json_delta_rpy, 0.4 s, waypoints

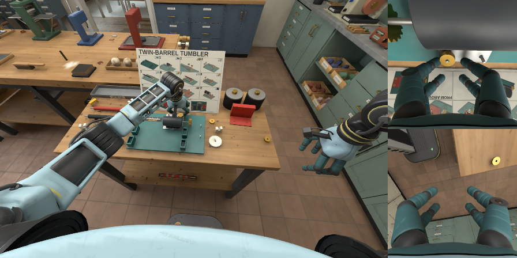R 333 -343 174, 0 0 -100, 98 -21 0, 52, tips 19 -34 131, 19 34 131, -19 34 131, -19 -34 131. L 625 118 40, 27 0 -96, -1 100 0, 33, tips 19 22 131, 19 -27 132, -19 -22 131, -19 21 131. Base. Camera 129 3 581, 58 5 -81, 8 -100 0

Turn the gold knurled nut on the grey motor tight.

{"right": {"position": {"x": -1.3, "y": 0.4, "z": 0.7}, "thumb": {"thumb_x": 0.0, "thumb_y": 0.4, "thumb_z": -0.5}, "index": {"index_x": 0.0, "index_y": 0.0, "index_z": -0.4}, "middle": {"middle_x": 0.0, "middle_y": -0.1, "middle_z": 0.1}, "ring": {"ring_x": 0.0, "ring_y": 0.1, "ring_z": -0.5}}, "left": {"position": {"x": -5.1, "y": -8.1, "z": -0.5}, "rotation": {"roll": 0.2, "pitch": 0.3, "yaw": -0.1}, "grip": 0.23, "thumb": {"thumb_x": -0.1, "thumb_y": -0.1, "thumb_z": -0.2}, "index": {"index_x": 0.0, "index_y": 7.4, "index_z": -1.1}, "middle": {"middle_x": 0.0, "middle_y": 0.7, "middle_z": -0.1}, "ring": {"ring_x": 0.0, "ring_y": 0.3, "ring_z": -0.2}}}
